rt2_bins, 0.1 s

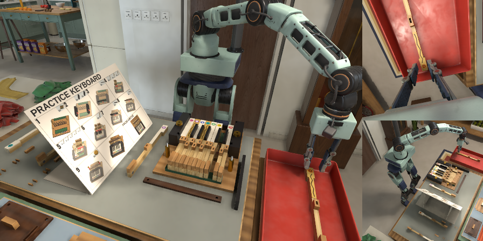R 491 503 75, 0 2 -100, 1 -100 -2, 32. Base. Camera 1150 294 579, -79 -30 -54, -35 94 0

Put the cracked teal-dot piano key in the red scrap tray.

0 126 121 142 127 127 130 191 128 128 128
